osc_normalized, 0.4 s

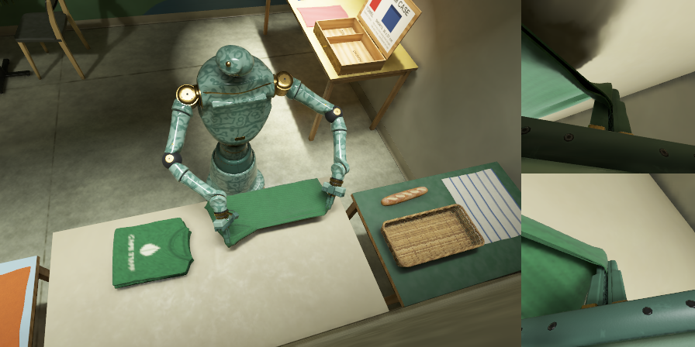R 696 -192 888, 75 4 -66, 56 -57 61, 3. L 653 353 896, 65 -40 -65, 73 57 38, 3. Base. Camera 1149 -270 2293, -47 20 -86, 27 96 8

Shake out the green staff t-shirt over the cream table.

[0.000, 0.000, 0.000, 0.000, 0.000, 0.000, 0.94, 0.000, 0.000, 0.000, 0.000, 0.000, 0.000, 0.95, 0.280, 0.021, 0.000]
